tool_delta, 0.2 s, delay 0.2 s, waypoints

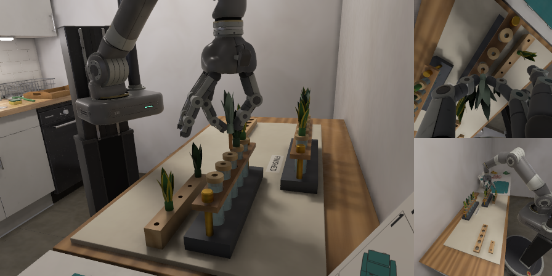R 41 161 612, -2 100 -1, -98 -2 -19, 12, tips 0 -19 175, 30 101 173, 0 16 177, -30 101 174. Camera 380, -2 30 95, 100 5 0

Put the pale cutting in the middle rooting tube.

R499500505497500500489t500503499i500500500m500495498r500500500
